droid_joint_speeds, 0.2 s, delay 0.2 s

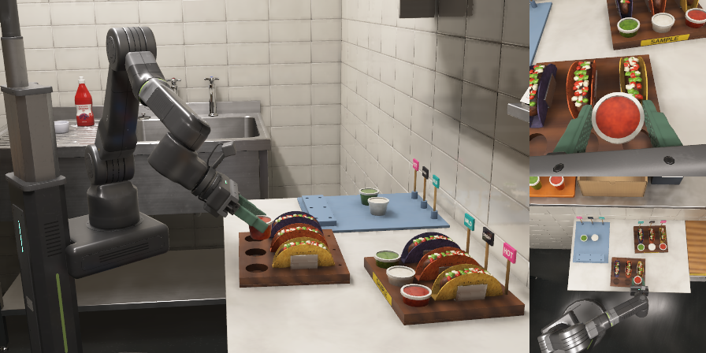R joints 99 46 60 54 60 -86, 68 -681 118, 64 -45 -63, -58 -82 -1, 54. Torso joints 418. Base. Camera -702 -1663 561, 60 75 -27, 78 -63 -2

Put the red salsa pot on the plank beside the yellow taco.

[0.02, 0.15, -0.01, 0.03, -0.08, -0.09, 0.52, 0.000, 0.000, 0.000, 0.00]
